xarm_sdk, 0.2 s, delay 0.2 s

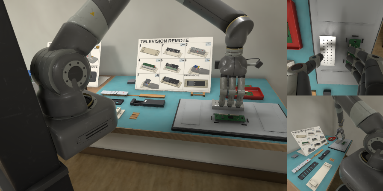R 600 -259 82, 0 0 -100, -91 -42 0, 73, tips 0 -49 176, 30 47 179, 0 47 178, -30 47 178. Base. Camera -167 -505 463, 66 62 -42, 66 -75 -8
arm.set_servo_cartesian([600.5, -258.6, 81.7, -179.9, 0.1, -65.2])
arm.set_gripper_position(405)
arm.move_thumb(0.0, -49.2, 176.1)
arm.move_index(30.3, 47.2, 178.7)
arm.move_middle(0.0, 46.7, 178.3)
arm.move_ring(-30.3, 46.9, 178.2)
base.move(0.0, 0.0, 0.0)

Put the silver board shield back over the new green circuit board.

arm.set_servo_cartesian([625.4, -247.5, 72.7, -179.8, 0.0, -65.2])
arm.set_gripper_position(409)
arm.move_thumb(0.0, -50.2, 176.2)
arm.move_index(30.3, 47.5, 178.7)
arm.move_middle(0.0, 47.0, 178.4)
arm.move_ring(-30.3, 47.0, 178.1)
base.move(0.1, 0.0, 0.0)
